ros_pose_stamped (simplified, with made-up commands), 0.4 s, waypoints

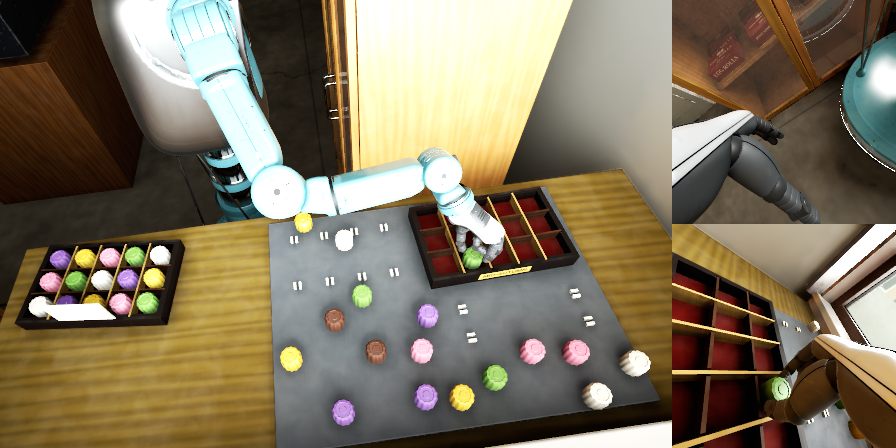R 446 -622 880, -3 -4 -100, 63 -78 1, 20, tips 14 22 124, 15 71 125, 6 44 68. L 40 350 493, -34 0 -94, -94 0 34, 96, tips 15 12 123, 21 -106 124, 4 -106 125. Base. Camera 78 -991 1642, 13 57 -81, 95 -31 -6
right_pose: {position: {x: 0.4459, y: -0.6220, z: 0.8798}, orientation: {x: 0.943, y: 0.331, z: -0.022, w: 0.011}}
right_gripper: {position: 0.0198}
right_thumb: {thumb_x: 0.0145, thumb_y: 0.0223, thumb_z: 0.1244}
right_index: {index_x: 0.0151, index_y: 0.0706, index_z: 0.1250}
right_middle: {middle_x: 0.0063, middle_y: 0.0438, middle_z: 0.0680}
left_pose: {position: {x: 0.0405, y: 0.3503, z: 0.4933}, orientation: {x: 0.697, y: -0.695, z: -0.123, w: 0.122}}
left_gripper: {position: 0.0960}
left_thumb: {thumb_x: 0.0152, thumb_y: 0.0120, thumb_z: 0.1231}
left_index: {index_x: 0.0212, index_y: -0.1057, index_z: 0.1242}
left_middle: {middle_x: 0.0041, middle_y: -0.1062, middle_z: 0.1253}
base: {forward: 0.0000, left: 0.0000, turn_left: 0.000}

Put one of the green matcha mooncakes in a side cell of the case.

right_pose: {position: {x: 0.4459, y: -0.6222, z: 0.8742}, orientation: {x: 0.943, y: 0.331, z: -0.021, w: 0.012}}
right_gripper: {position: 0.0046}
right_thumb: {thumb_x: 0.0155, thumb_y: 0.0253, thumb_z: 0.1234}
right_index: {index_x: 0.0153, index_y: 0.0674, index_z: 0.1244}
right_middle: {middle_x: 0.0063, middle_y: 0.0438, middle_z: 0.0681}
left_pose: {position: {x: 0.0404, y: 0.3502, z: 0.4933}, orientation: {x: 0.697, y: -0.697, z: -0.121, w: 0.121}}
base: {forward: 0.0001, left: -0.0003, turn_left: 0.000}
